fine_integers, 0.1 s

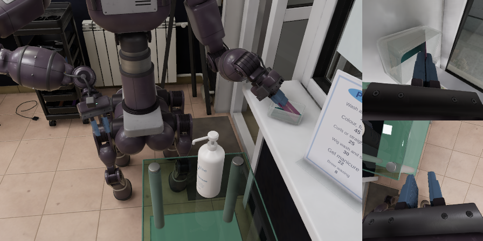R 532 -135 871, 55 18 -81, 33 -94 2, 21. L 534 469 906, 54 61 -58, 39 42 82, 0. Camera 1250 -7 1480, -76 14 -64, 18 98 0
53161,-13474,87072,-28689,-5046,-9268,2117,53369,46937,90630,9162,23681,12340,0

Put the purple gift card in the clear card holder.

53156,-13458,87069,-28689,-5048,-9268,2117,53361,46945,90640,9175,23677,12349,1200
